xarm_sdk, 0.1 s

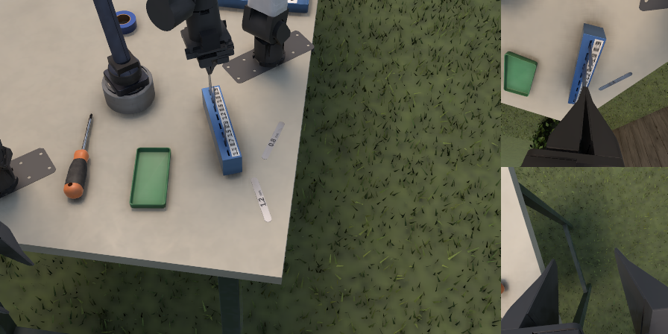R 346 -349 115, 36 35 -87, 65 -76 -4, 75. L 140 108 133, 25 -3 -97, 30 95 4, 0. Camera 898 -306 970, -50 34 -80, 55 83 0
right.set_servo_cartesian([345.9, -348.7, 115.1, -177.2, -29.9, 39.1])
right.set_gripper_position(850)
left.set_servo_cartesian([139.6, 108.1, 133.4, 177.3, 14.5, 161.9])
left.set_gripper_position(0)

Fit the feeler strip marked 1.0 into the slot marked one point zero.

left.set_servo_cartesian([139.5, 109.0, 128.7, 177.9, 15.1, 161.6])
